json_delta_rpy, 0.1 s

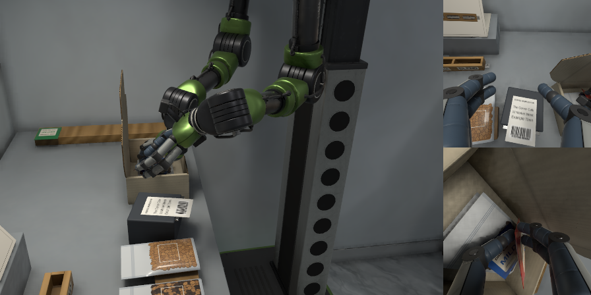R 428 56 871, 56 -48 -68, 52 -44 73, 2, tips 0 -9 144, 12 8 146, -12 12 146. L 435 316 1019, 75 -13 -64, -17 -98 0, 65, tips 0 41 145, 12 -41 147, -12 -41 147. Base. Camera 465 1151 1463, -20 -87 -45, -98 21 3

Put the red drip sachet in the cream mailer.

{"right": {"grip": 0.03, "thumb": {"thumb_x": 0.0, "thumb_y": -2.2, "thumb_z": 0.6}, "index": {"index_x": 0.0, "index_y": 2.2, "index_z": 0.6}, "middle": {"middle_x": 0.0, "middle_y": 2.1, "middle_z": 0.5}}, "left": {"grip": 0.52}}
